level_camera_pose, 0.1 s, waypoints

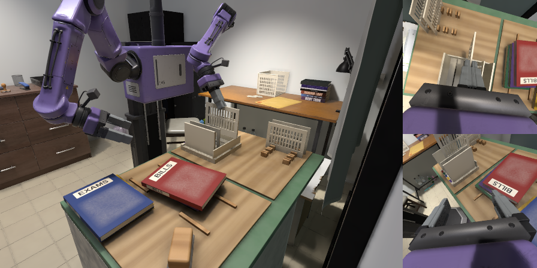R -243 270 645, 81 49 32, 32 9 -94, 94. L 78 225 803, 43 83 -35, -63 -1 -78, 3. Base. Camera 433, 0 40 92, 100 0 0
R439568411581549532532509406094 L520556451543583465437499422003 B500500500

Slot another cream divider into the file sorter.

L511557454545582464434503425001
